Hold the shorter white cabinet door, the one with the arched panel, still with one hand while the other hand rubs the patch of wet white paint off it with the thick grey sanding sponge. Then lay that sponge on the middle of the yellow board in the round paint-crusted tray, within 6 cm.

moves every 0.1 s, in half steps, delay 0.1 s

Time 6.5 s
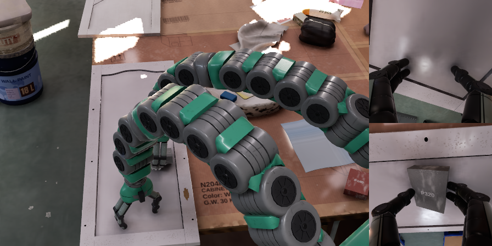C541 R476788542486599498510500400062t500460645i512539646m488539646e534689517 L465793485500600500588500547083t500550646i512450646m488450646e489672457

hold
Rt500501500
hold
Rt500501499
hold
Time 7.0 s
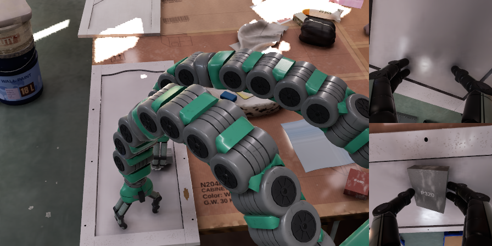C541 R476788542486599498510500400063t500460646i512539646m488539646e534689517 L465793485500600500588501547084t500551646i512450646m488450646e489672457

Lt500502499
hold
hold
Lt500499501i500500501
hold
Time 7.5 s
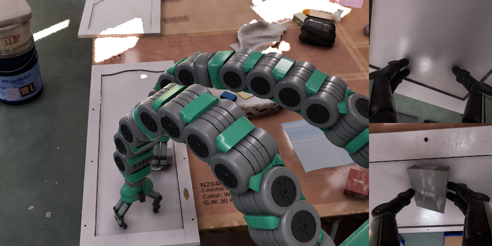C541 R476788542486599498510500400062t500460645i512539646m488539646e534689517 L465793485499600500588501547086t500553645i512450646m488450646e489672457

Lm500500501
Lt500498500
hold
hold
hold
